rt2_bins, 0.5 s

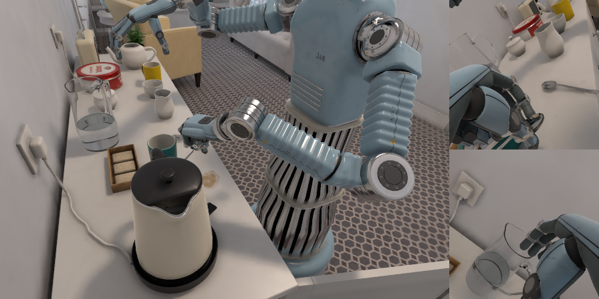R 571 -181 663, 0 0 -100, 100 0 0, 108, tips 16 23 126, 25 155 127, 7 155 127, -11 156 122, -28 156 103. L 475 39 455, -8 -11 -99, -50 86 -5, 22, tips 16 -71 128, 25 -110 127, 7 -108 127, -10 -63 59, -22 -63 51. Camera 657 616 902, -33 -73 -60, -92 38 4

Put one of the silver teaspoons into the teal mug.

0 128 128 128 128 128 128 0 128 128 128 128 128 128 128 128 128 128 128 128 128 128 128 138 124 184 83 163 167 239 128 128 128 128 128 128 128 128 128 128 128 128 128 128 128
